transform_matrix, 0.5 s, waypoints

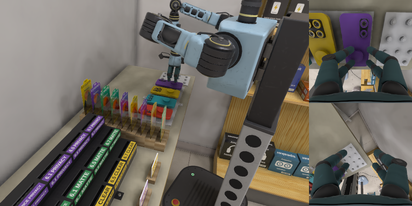R 511 -339 186, 0 0 -100, -27 -96 0, 59, tips 18 -38 131, 19 38 131, -19 38 131, -19 -37 131. L 371 -133 67, 0 0 -100, 29 -96 0, 27, tips 19 22 131, 19 -22 131, -19 -21 131, -19 22 131. Base. Camera -91 840 568, 43 -73 -53, -84 -54 7
right matrix: 0.962 -0.274 0.000 0.511 -0.274 -0.962 -0.001 -0.339 0.000 0.001 -1.000 0.186; gripper: 0.059; thumb: 0.018 -0.038 0.131; index: 0.019 0.038 0.131; middle: -0.019 0.038 0.131; ring: -0.019 -0.037 0.131
left matrix: 0.956 0.293 0.000 0.371 0.293 -0.956 0.000 -0.133 0.000 0.000 -1.000 0.067; gripper: 0.027; thumb: 0.019 0.022 0.131; index: 0.019 -0.022 0.131; middle: -0.019 -0.021 0.131; ring: -0.019 0.022 0.131
base: 0.000 0.000 0.000

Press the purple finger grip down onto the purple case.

right matrix: 0.962 -0.274 0.000 0.510 -0.274 -0.962 -0.002 -0.339 0.001 0.001 -1.000 0.186; gripper: 0.060; ring: -0.019 -0.038 0.131
left matrix: 0.956 0.294 0.001 0.383 0.294 -0.956 -0.001 -0.140 0.001 0.002 -1.000 0.052; middle: -0.019 -0.022 0.131
